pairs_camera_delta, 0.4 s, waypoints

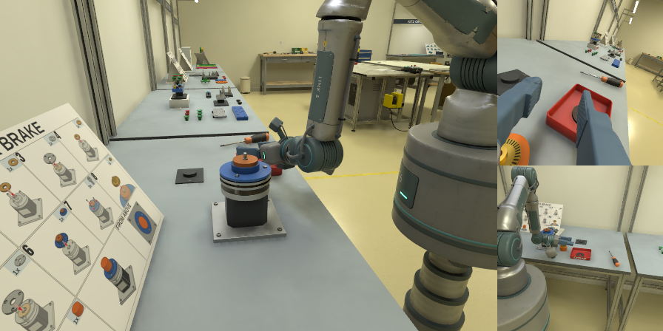R 33 -49 856, -46 -10 88, 88 -22 43, 55. Base. Camera 376, 0 -92 -38

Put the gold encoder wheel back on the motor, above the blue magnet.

position x=-1 y=+23 z=-37 rotation rx=+1.8 ry=-10.1 rz=-2.0 | base forward=+0 left=+0 turn_left=+0.0
